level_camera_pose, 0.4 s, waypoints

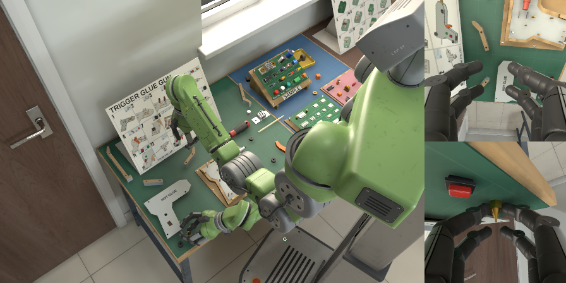R -95 1240 507, -76 64 6, -7 0 -100, 12, tips 18 -13 147, 18 15 147, -18 14 146, -18 -13 147. L -93 1052 769, 0 100 0, 66 0 -75, 31, tips 18 23 147, 18 -24 147, -18 -23 147, -18 23 147. Base. Camera 2009, 0 81 58, 100 0 0
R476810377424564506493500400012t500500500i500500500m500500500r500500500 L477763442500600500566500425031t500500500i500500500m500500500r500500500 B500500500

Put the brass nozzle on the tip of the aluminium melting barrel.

R476810377424564506493500400014t500499499i500501500m500492500r500508500 Lt500501500
